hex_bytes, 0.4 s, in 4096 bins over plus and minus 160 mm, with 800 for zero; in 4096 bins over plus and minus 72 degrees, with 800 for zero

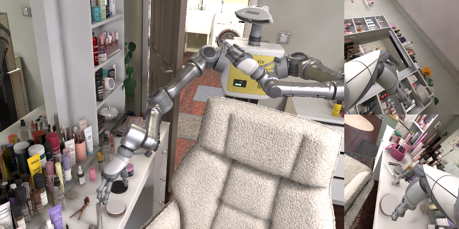R -171 802 891, -1 100 -1, -64 -2 -77, 104, tips 9 -10 133, 26 112 135, 7 113 135, -11 44 72. L 256 284 1221, -59 -50 63, 61 24 76, 73, tips 9 10 133, 16 -112 134, 7 -47 81, -11 -44 72. Camera 921, 3 45 89, 100 -6 0

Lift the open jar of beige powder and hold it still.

7F97FD86E8008008000008008008008008008008008008008008008005DC33A86DA3680A7E64B1800800800800800800800800800800800800
